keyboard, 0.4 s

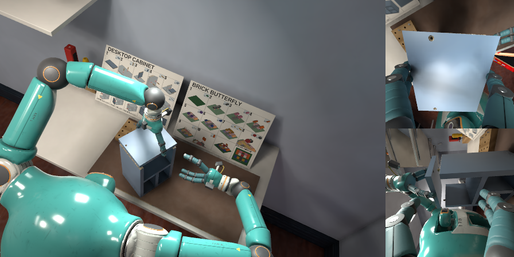R 113 1039 573, -91 1 40, 1 100 -1, 115, tips 0 -67 145, 12 65 147, -12 65 147. L -24 981 646, 0 100 0, 64 0 -77, 126, tips 0 77 144, 12 -76 145, -12 -76 145. Base. Camera 1284, 11 80 58, 99 -13 0

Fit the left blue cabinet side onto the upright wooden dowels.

R> x1 L> a1 f9 w4 k1 x6
